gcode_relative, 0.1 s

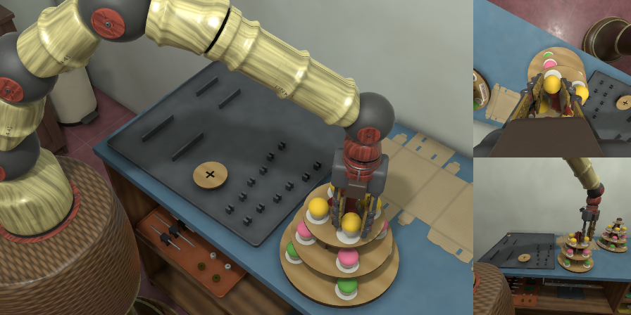R 421 -542 1016, -1 0 -100, -47 88 0, 39. Base. Camera -144 -846 1899, 45 50 -74, 68 -73 -7

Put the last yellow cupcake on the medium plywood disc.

G91 G1 X0.0 Y0.1 Z-0.4 A0.0 B0.0 C0.0 S39.0
